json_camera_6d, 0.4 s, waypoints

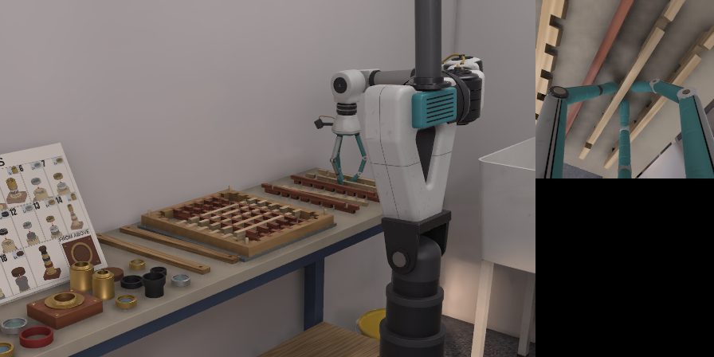R 230 6 2518, 0 96 26, 64 -20 74, 23, tips 0 -18 200, 15 9 199, -16 9 199. Base. Camera 689, 0 -97 -26
{"arm": {"position": [0.230, 0.006, 2.518], "rotation": [-0.767, -0.171, 0.618, 0.641, -0.202, 0.740], "gripper": 0.023, "thumb": [0.000, -0.018, 0.200], "index": [0.015, 0.009, 0.199], "middle": [-0.016, 0.009, 0.199]}, "base": [0.000, 0.000, 0.000]}

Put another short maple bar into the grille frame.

{"arm": {"position": [0.230, 0.006, 2.518], "rotation": [-0.767, -0.171, 0.618, 0.641, -0.201, 0.740], "gripper": 0.014, "thumb": [0.000, -0.015, 0.199], "index": [0.015, 0.008, 0.200], "middle": [-0.009, 0.005, 0.200]}, "base": [0.000, 0.000, 0.000]}
